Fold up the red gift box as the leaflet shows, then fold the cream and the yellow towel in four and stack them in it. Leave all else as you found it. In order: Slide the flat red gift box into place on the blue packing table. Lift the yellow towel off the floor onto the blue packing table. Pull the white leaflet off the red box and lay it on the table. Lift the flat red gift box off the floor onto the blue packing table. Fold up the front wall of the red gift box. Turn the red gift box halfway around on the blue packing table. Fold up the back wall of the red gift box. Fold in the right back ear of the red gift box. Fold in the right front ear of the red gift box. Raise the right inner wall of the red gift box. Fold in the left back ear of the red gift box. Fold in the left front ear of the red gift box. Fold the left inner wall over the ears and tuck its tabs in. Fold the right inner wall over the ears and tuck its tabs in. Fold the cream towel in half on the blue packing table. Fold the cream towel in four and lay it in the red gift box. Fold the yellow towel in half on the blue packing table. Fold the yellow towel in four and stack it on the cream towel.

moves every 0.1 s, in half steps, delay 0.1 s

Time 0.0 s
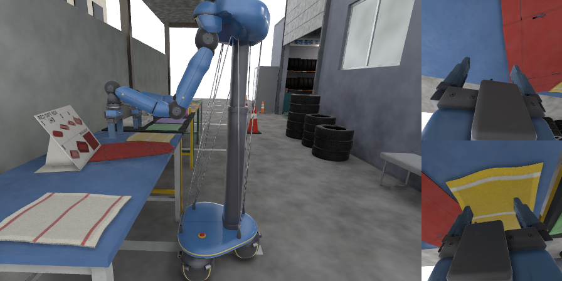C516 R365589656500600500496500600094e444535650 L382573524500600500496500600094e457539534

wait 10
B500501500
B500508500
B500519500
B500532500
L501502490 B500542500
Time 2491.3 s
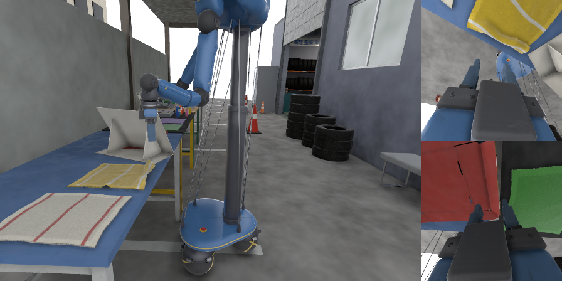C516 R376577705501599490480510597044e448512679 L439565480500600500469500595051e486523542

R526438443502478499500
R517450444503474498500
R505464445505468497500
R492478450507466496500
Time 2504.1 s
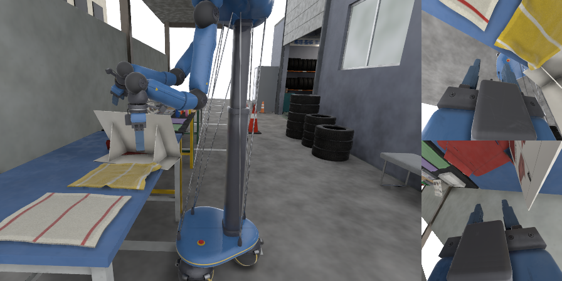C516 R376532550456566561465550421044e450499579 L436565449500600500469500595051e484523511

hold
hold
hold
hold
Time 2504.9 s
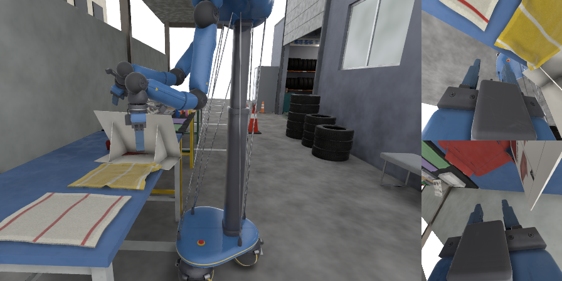C516 R376532550456566561465550421044e450499579 L436565449500600500469500595051e484523511

hold
hold
hold
hold
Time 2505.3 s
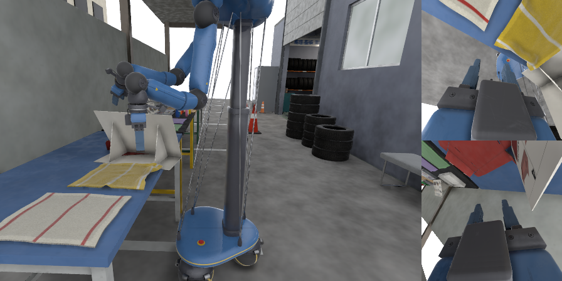C516 R376532550456566561465550421044e450499579 L436565449500600500469500595051e484523511

hold
hold
hold
hold
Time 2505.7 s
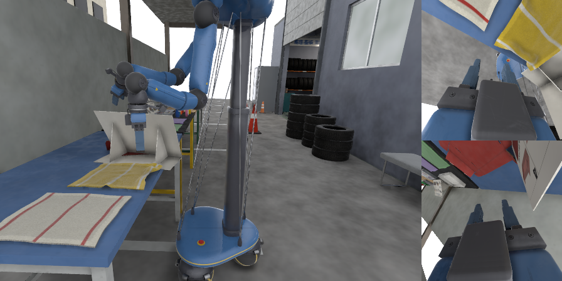C516 R376532550456566561465550421044e450499579 L436565449500600500469500595051e484523511

hold
hold
hold
hold
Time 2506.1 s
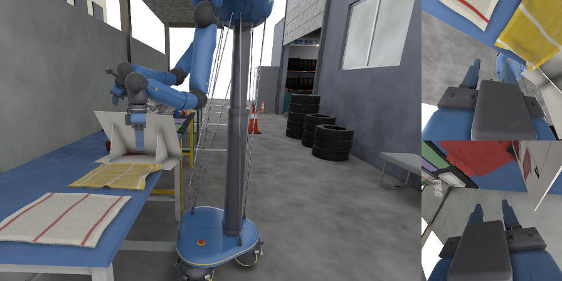C516 R376532550456566561465550421044e450499579 L436565449500600500469500595051e484523511

hold
hold
hold
hold
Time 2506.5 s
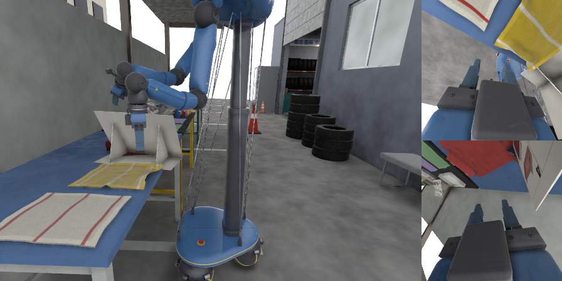C516 R376532550456566561465550421044e450499579 L436565449500600500469500595051e484523511

hold
hold
hold
hold
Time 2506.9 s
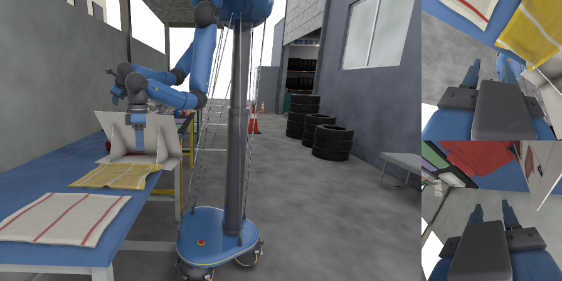C516 R376532550456566561465550421044e450499579 L436565449500600500469500595051e484523511

hold
R509498492500500500535
R519496481
R530492469
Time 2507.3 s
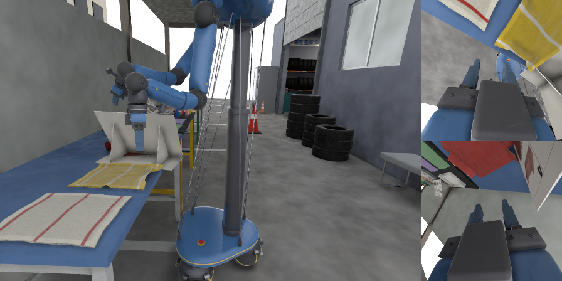C516 R378532549456566561465550421053e451498577 L436565449500600500469500595051e484523511

R536490463
R526494474
hold
hold
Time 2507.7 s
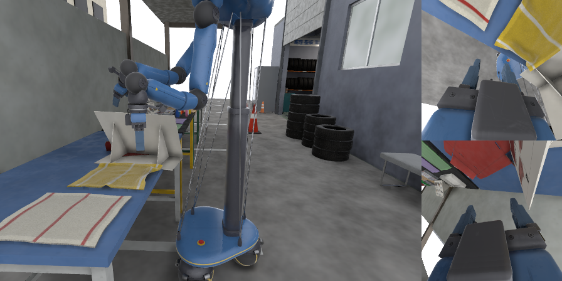C516 R383531543456566561465550421079e453497574 L437565449500600500469500595051e484523511

hold
hold
hold
R500498500
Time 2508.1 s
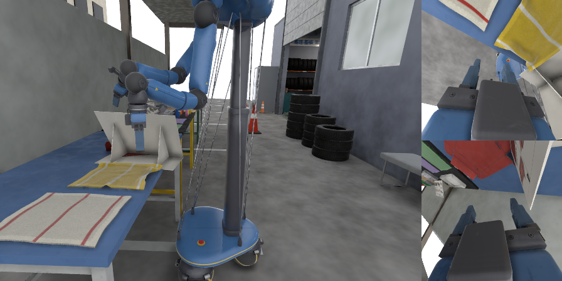C516 R383531543456566561465550421079e453497574 L436565449500600500469500595051e484523511

hold
R499500503
R499500503
hold
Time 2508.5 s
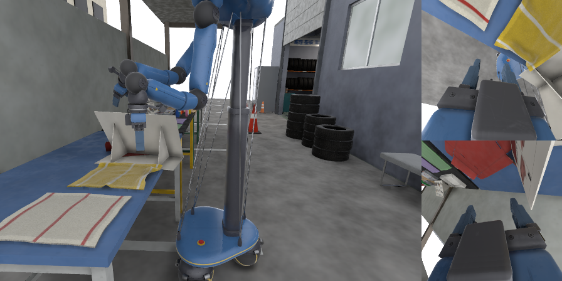C516 R383531544456566561465550421079e452497575 L436565449500600500469500595051e484523511

R504498495
R526494474
R534492464
R521494477
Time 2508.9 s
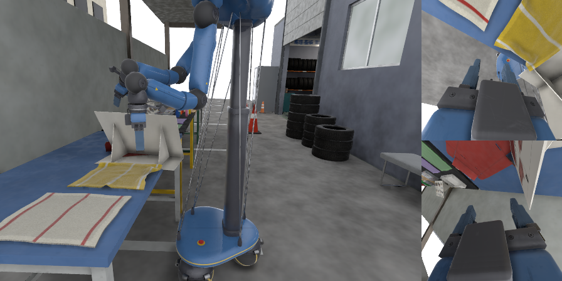C516 R387529539456566561465550421079e454495572 L436565449500600500469500595051e484523511

hold
hold
hold
R499500503
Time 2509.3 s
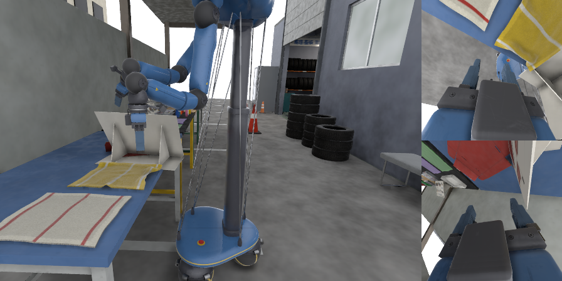C516 R388529538456566561465550421079e454495571 L436565449500600500469500595051e484523511

hold
R502500499500500500460
R502500499500500500460
R500500500500500500460
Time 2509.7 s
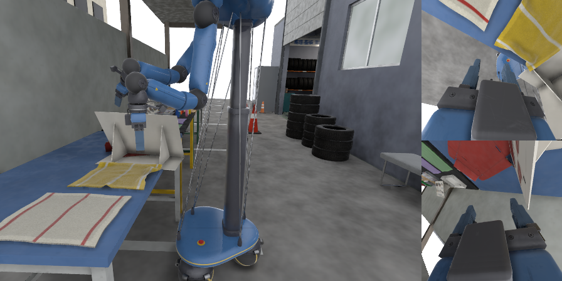C516 R388530538456566561465550421079e454495572 L436565449500600500469500595051e484523511

hold
R499498503500500500460
R500498500500500500460
R500500500500500500460
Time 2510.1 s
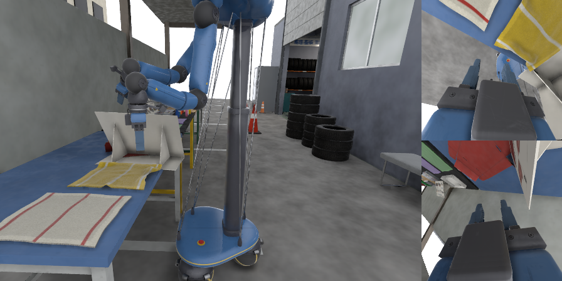C516 R388529539456566561465550421031e454495571 L436565449500600500469500595051e484523511

hold
hold
hold
hold
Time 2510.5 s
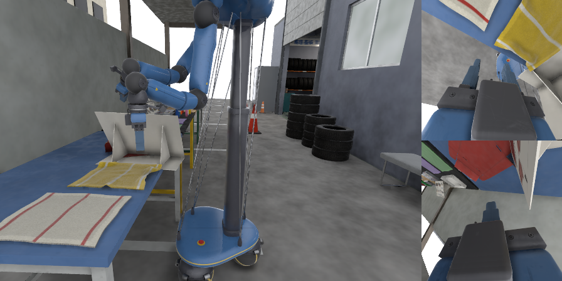C516 R388530538456566561465550421000e454495572 L436565449500600500469500595051e484523511

hold
hold
hold
hold
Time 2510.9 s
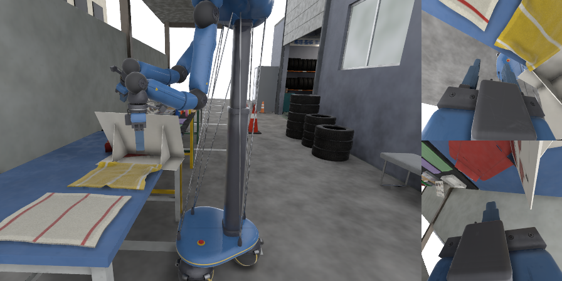C516 R388530539456566561465550421000e454495572 L436565449500600500469500595051e484523511

hold
hold
hold
hold
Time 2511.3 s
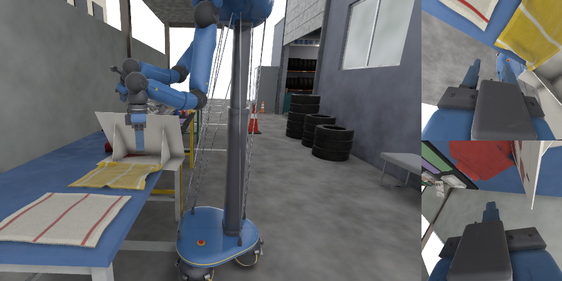C516 R388530539456566561465550421000e454495572 L436565449500600500469500595051e484523511

hold
hold
hold
hold
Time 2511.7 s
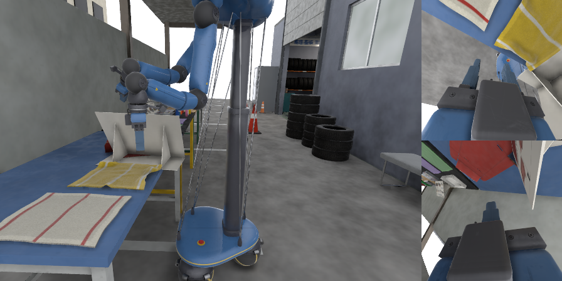C516 R388530539456566561465550421000e454495572 L436565449500600500469500595051e484523511

hold
hold
hold
hold
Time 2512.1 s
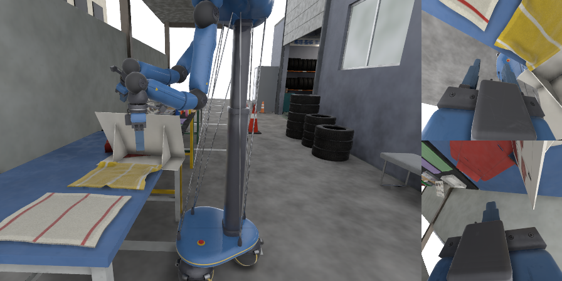C516 R388530539456566561465550421000e454495572 L436565449500600500469500595051e484523511

hold
hold
hold
hold
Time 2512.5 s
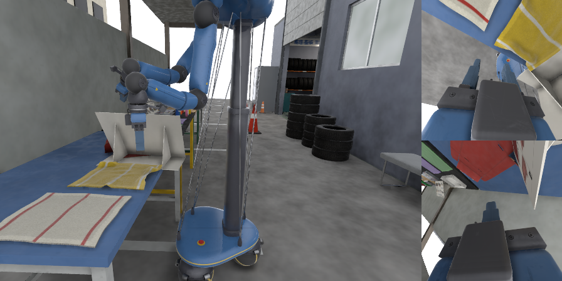C516 R388530539456566561465550421000e454495572 L436565449500600500469500595051e484523511

hold
hold
hold
hold
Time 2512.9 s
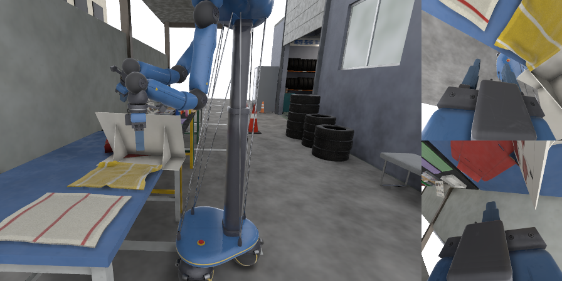C516 R388530539456566561465550421000e454495572 L436565449500600500469500595051e484523511

hold
hold
hold
hold
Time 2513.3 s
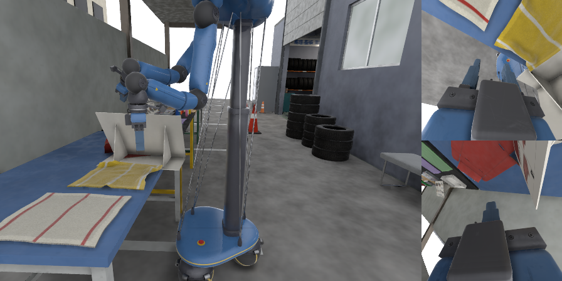C516 R388530539456566561465550421000e454495572 L436565449500600500469500595051e484523511

hold
hold
hold
hold
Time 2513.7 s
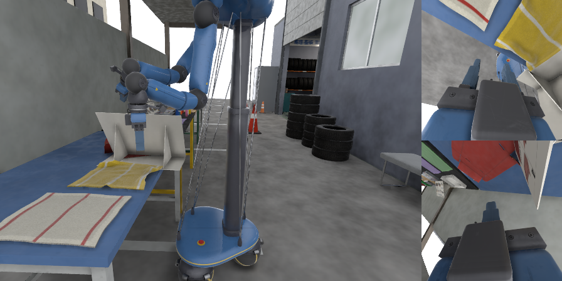C516 R388530539456566561465550421000e454495572 L436565449500600500469500595051e484523511

hold
hold
R496508509499500498500
R490520521497502495500
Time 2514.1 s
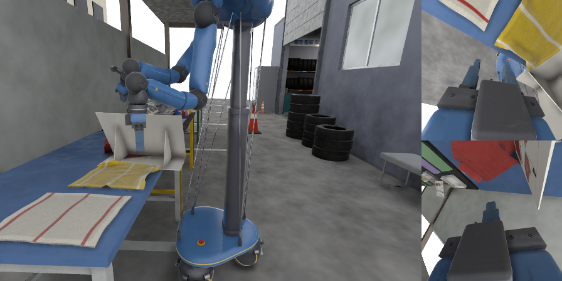C516 R388530539456566561465550421000e454495572 L436565449500600500469500595051e484523511

R481532533495502492500
R475542542493502488500
R468552554490502485500
R463562561489504483500
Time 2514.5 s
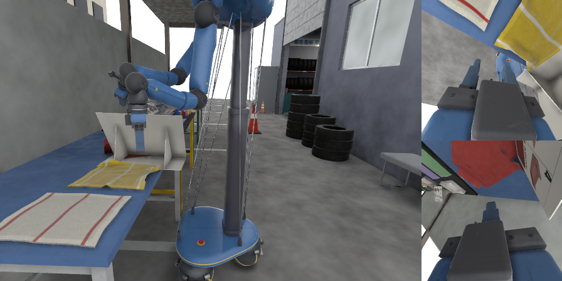C516 R382539548464573557468548418000e451499579 L436565449500600500469500595051e484523511

R464566566488504481500
R467564568487504482500
R473564569485504484500
R478566571483506485500
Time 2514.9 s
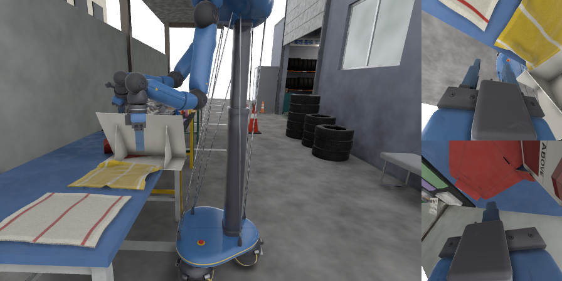C516 R375554563476583551472544415000e446503589 L436565449500600500469500595051e484523511

R482564573481506486500
R484564572480508487500
R491564572478508488500
R495564574476510489500
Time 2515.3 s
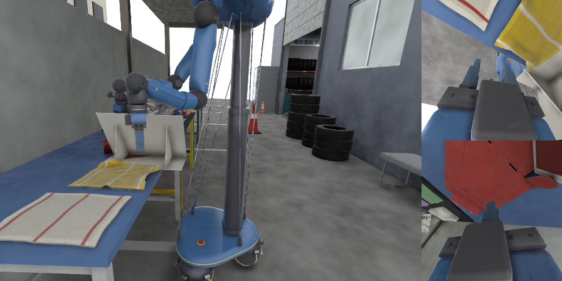C516 R371569579488592538471534410000e445508601 L436565449500600500469500595051e484523511

R498562575475512490500
R499560574473512491500
R506558572472514494500
R509556570472516497500
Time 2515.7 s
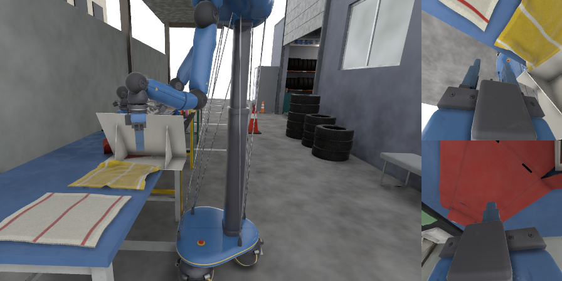C516 R371582596498598519464517408000e446513613 L436565449500600500469500595051e484523511

R511558566472516497500
R510562560473514498500
R507566538483510499500
R504562514494506502500
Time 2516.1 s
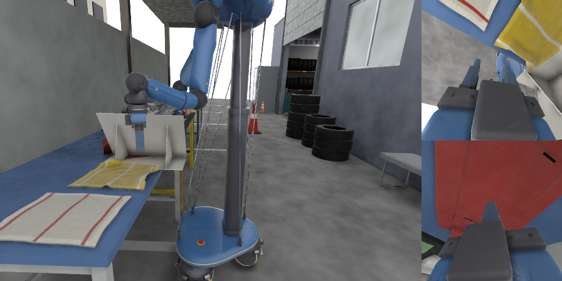C516 R374596608501600501454501411000e448515622 L437565449500600500469500595051e484523511

R500550500498502501500
R500536496
R499518498
hold
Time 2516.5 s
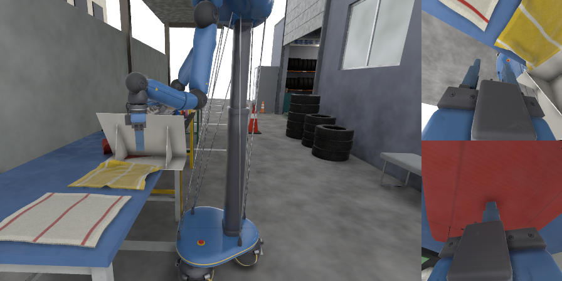C516 R374605608500600500453500412000e445513621 L436565449500600500469500595051e484523511

hold
hold
hold
hold
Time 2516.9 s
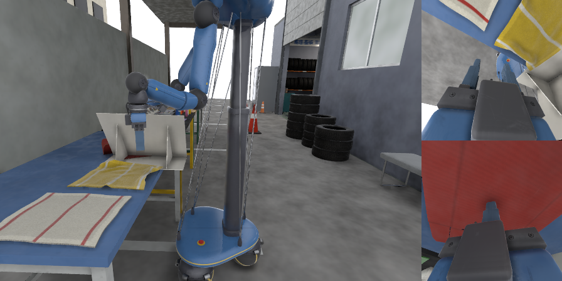C516 R374605608500600500453500412000e445513621 L436565449500600500469500595051e484523511

R501500497
hold
hold
hold
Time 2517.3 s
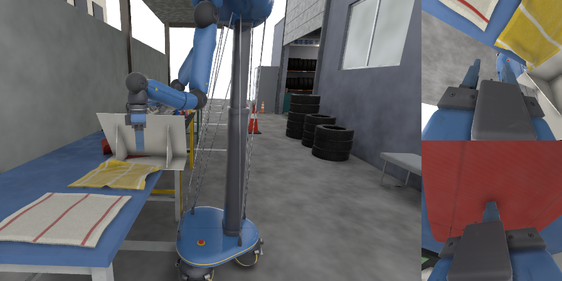C516 R374605608500600500453500412000e445513621 L436565449500600500469500595051e484523511

hold
R500512500
R500524500
R500524500
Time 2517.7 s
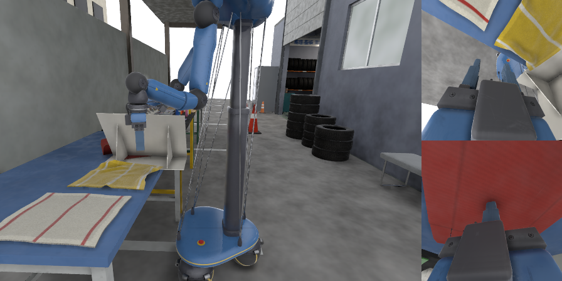C516 R374607608500600500453500412000e444513621 L437565449500600500469500595051e484523511

R500516500
R500510500
R503508501
hold
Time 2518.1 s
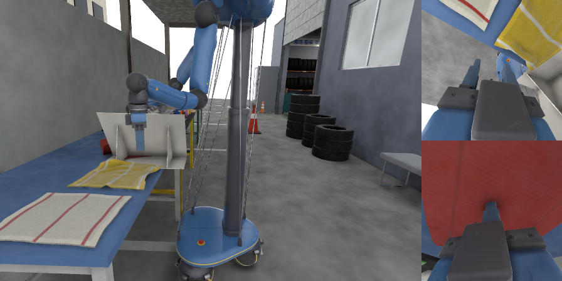C516 R374609608500600500453500412000e442511621 L437565449500600500469500595051e484523511

hold
hold
R503508501
hold
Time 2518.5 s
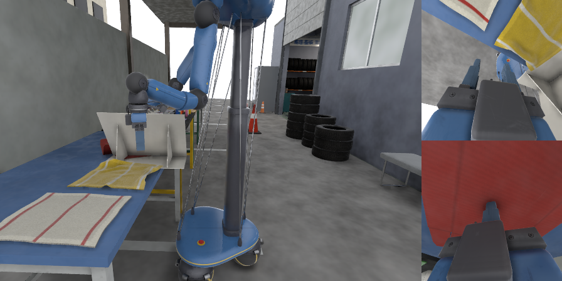C516 R373609608500600500453500412000e442511621 L437565449500600500469500595051e484523511

hold
hold
hold
hold
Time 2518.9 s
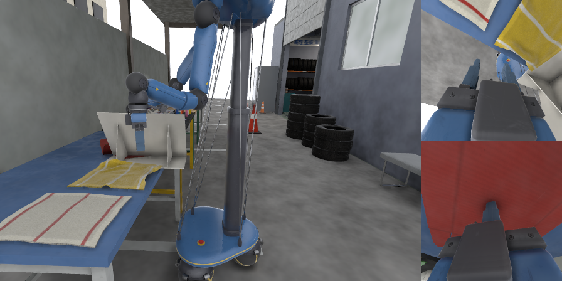C516 R373609608500600500453500412000e442511621 L437565449500600500469500595051e484523511

hold
hold
hold
hold
hold
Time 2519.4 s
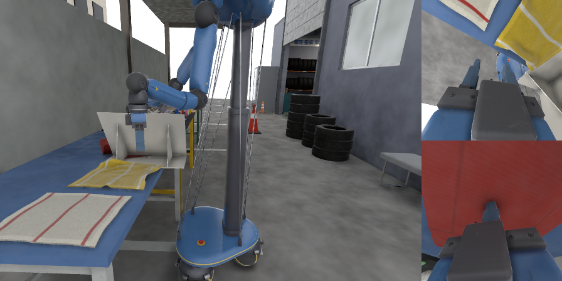C516 R373609608500600500453500412000e442511621 L437565449500600500469500595051e484523511

hold
hold
hold
hold
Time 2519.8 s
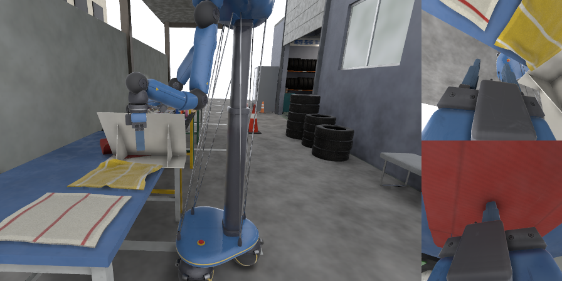C516 R373609608500600500453500412000e442511621 L437565449500600500469500595051e484523511

hold
hold
hold
hold
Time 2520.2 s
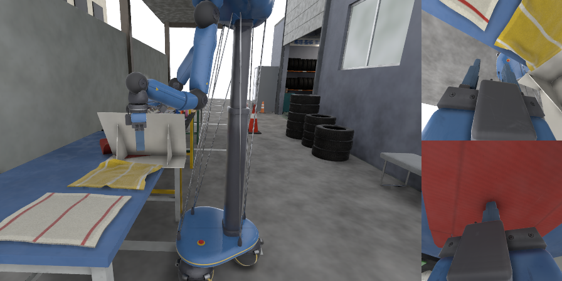C516 R373609608500600500453500412000e442511621 L437565449500600500469500595051e484523511

hold
hold
hold
hold
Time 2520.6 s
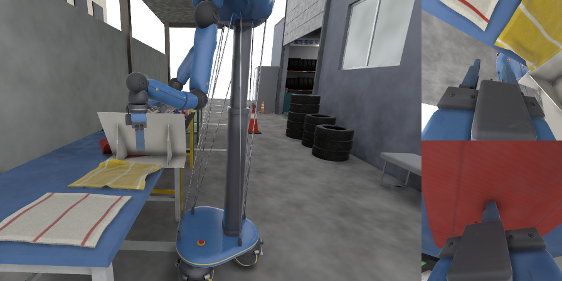C516 R373609608500600500453500412000e442511621 L437565449500600500469500595051e484523511

hold
hold
hold
hold
